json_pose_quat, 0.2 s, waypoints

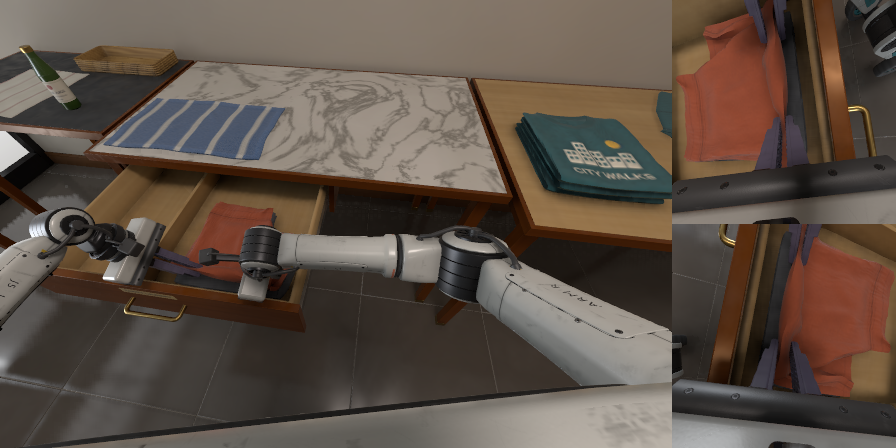R 442 161 63, 29 29 -91, 95 -20 24, 20. L 477 315 65, 15 -39 -91, -95 21 -24, 7. Base. Head -5 52. Camera 145 -7 635, 61 -5 -79, -9 -100 0
{"right": {"position": [0.442, 0.161, 0.063], "rotation": [0.017, -0.748, -0.631, -0.208], "gripper": 0.020}, "left": {"position": [0.477, 0.315, 0.065], "rotation": [0.061, 0.594, -0.776, 0.204], "gripper": 0.007}, "base": [0.000, 0.000, 0.000], "head": [-0.089, 0.906]}

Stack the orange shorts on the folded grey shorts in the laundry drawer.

{"right": {"position": [0.440, 0.161, 0.064], "rotation": [0.025, -0.753, -0.627, -0.199], "gripper": 0.022}, "left": {"position": [0.474, 0.316, 0.063], "rotation": [0.071, 0.598, -0.776, 0.189], "gripper": 0.022}, "base": [0.000, 0.000, 0.001], "head": [-0.090, 0.906]}
